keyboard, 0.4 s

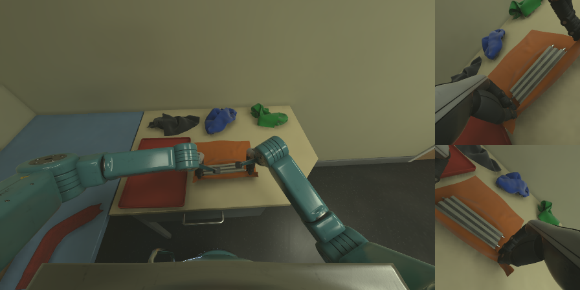R 131 562 318, 0 98 -20, 0 20 98, 0, tips 16 40 126, 22 50 126, 6 48 126. L -72 571 304, -1 98 -21, 0 -21 -98, 0, tips 15 -40 125, 21 -51 126, 3 -48 126. Base. Head 0 52. Camera 1428, 0 78 62, 100 0 0

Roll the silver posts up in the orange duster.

R> f2 w18 k4 L> w16 k3
